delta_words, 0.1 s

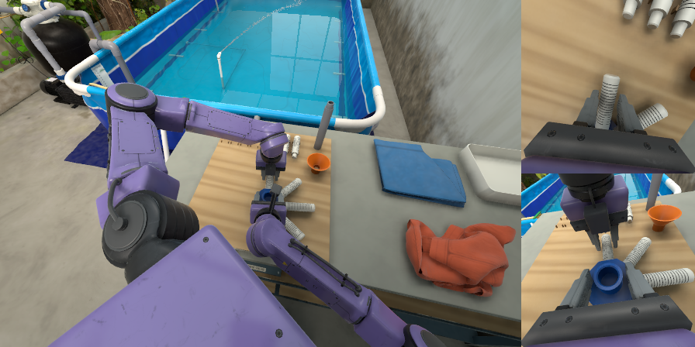R 26 582 348, 6 55 84, 100 0 -7, 60. L 35 614 457, 1 99 11, 100 0 -7, 34. Base. Head 47 53. Camera 678, 0 80 61, 100 0 0

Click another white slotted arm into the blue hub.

R right 1 up 1 ccw 6 L right 4 up 16 away 34 cw 1 B500500500 E500500
